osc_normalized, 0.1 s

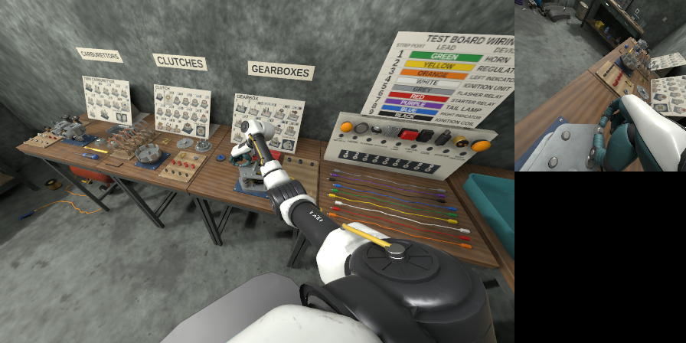R 620 -255 110, 0 0 -100, 60 80 0, 5, tips 18 32 107, 19 60 109, 7 44 63, -10 41 56, -22 41 51. Base. Head -29 46. Camera 64 -43 688, 61 -33 -72, -48 -88 0

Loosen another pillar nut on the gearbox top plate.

[-0.002, -0.001, 0.025, 0.000, 0.000, 0.000, 0.71, -0.003, -0.023, 0.000, -0.003, 0.025, -0.003, 0.000, -0.006, 0.016, 0.002, -0.005, 0.009, -0.002, -0.003, 0.011, 0.000, 0.000, 0.000, 0.000, 0.000]
